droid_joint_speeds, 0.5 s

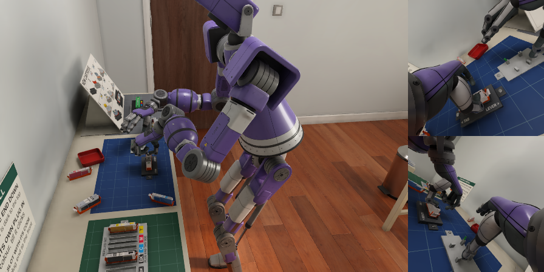R joints 11 19 9 102 91 -58 -75, 436 -165 73, 41 50 -77, 49 59 64, 96, tips 15 -12 123, 21 106 124, 4 106 125, -13 107 122. L joints 52 17 -75 111 -3 -94 76, 396 -38 40, 5 0 -100, -100 -2 -5, 14, tips 18 -26 106, 17 -67 108, 6 -43 74, -10 -40 66. Torso joints 479. Base. Camera 360 1001 773, -16 -84 -52, -98 17 4

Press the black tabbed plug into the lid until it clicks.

[0.00, 0.00, 0.00, 0.00, 0.00, 0.00, 0.00, 0.00, 0.000, 0.000, 0.000, 0.000, 0.000, 0.000, 0.000, 0.000, 0.000, 0.000, 0.000, 0.000, 0.00, 0.00, 0.00, -0.01, 0.00, 0.01, 0.00, 0.85, 0.000, 0.000, 0.000, 0.000, 0.000, 0.000, 0.000, 0.000, 0.000, 0.000, 0.000, 0.000, 0.000, 0.000, 0.000, 0.000]
